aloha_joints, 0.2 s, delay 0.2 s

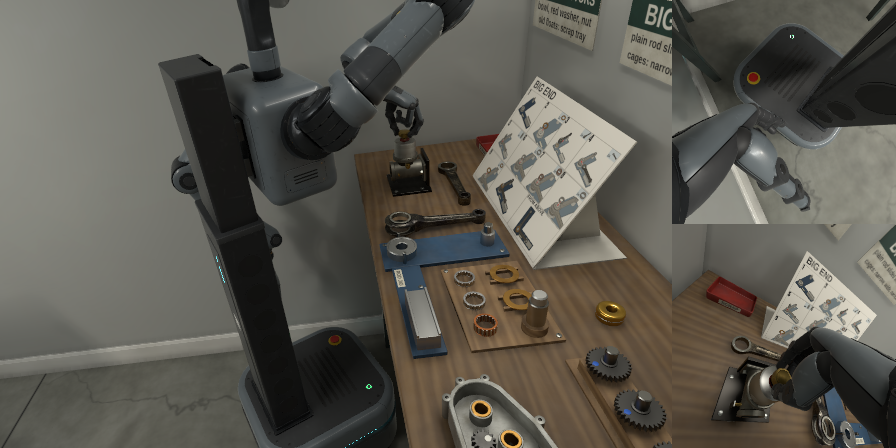R joints 124 42 -98 115 -85 93 -43, 391 -11 1023, 0 0 -100, 70 -71 0, 21, tips 16 28 123, 25 65 124, 6 65 124, -13 42 57. L joints -49 17 -18 88 29 -51 -26, -62 238 469, -75 -5 -66, -62 42 67, 96, tips 17 13 122, 29 -106 123, 6 -107 125, -18 -107 121. Torso joints 620. Base. Camera -266 -980 1501, 34 77 -54, 88 -46 -12
[-0.862, 0.289, -0.319, 1.545, 0.500, -0.896, -0.454, 1.00, 0.017, 0.013, 0.122, 0.029, -0.106, 0.123, 0.006, -0.107, 0.125, -0.018, -0.107, 0.121, 2.170, 0.724, -1.713, 2.014, -1.476, 1.615, -0.748, 0.22, 0.016, 0.028, 0.123, 0.025, 0.065, 0.124, 0.006, 0.065, 0.124, -0.013, 0.042, 0.057, 0.620, 0.000, 0.000, 0.000]

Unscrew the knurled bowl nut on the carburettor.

[-0.857, 0.288, -0.320, 1.537, 0.501, -0.893, -0.455, 1.00, 0.017, 0.013, 0.122, 0.029, -0.106, 0.123, 0.006, -0.107, 0.125, -0.018, -0.107, 0.121, 2.110, 1.063, -1.669, 2.297, -1.767, 1.204, -1.481, 0.06, 0.019, 0.051, 0.115, 0.024, 0.052, 0.120, 0.006, 0.052, 0.119, -0.013, 0.042, 0.058, 0.621, 0.000, 0.000, 0.000]
